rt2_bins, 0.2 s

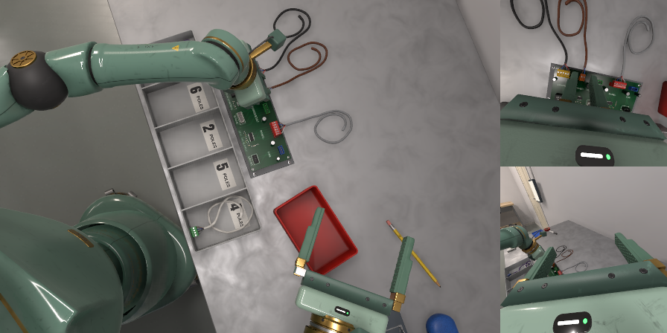R 466 -380 321, 95 28 -14, 29 -95 13, 110. L 622 -113 68, 30 -22 -93, -57 -82 2, 22. Camera 397 -238 870, 9 6 -99, 59 -81 1

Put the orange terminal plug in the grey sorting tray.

0 128 128 128 128 128 128 0 128 128 122 128 128 128 203
